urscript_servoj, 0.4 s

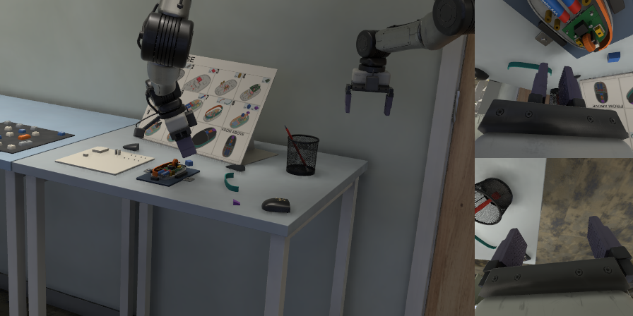R joints -57 7 2 133 5 -76 29, 54 -265 197, 0 0 -100, -43 -90 0, 94. L joints -31 18 -12 102 35 -68 83, 146 203 76, -9 -39 -92, 97 -23 1, 20. Torso joints 701. Base. Camera -1479 734 542, 89 -37 -27, -36 -93 6
servoj([-0.9888, 0.1172, 0.0324, 2.3174, 0.0901, -1.3303, 0.5074]) # right
rq_move(0) # right
servoj([-0.5421, 0.3145, -0.2036, 1.7777, 0.6123, -1.1928, 1.4451]) # left
rq_move(200) # left
set_torso([0.701])
set_base([0.000, 0.000, 0.0000])

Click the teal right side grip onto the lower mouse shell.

servoj([-0.4306, 0.4067, -0.4946, 1.7740, 0.5330, -1.3558, 1.1367]) # left
set_base([0.000, 0.000, 0.0001])
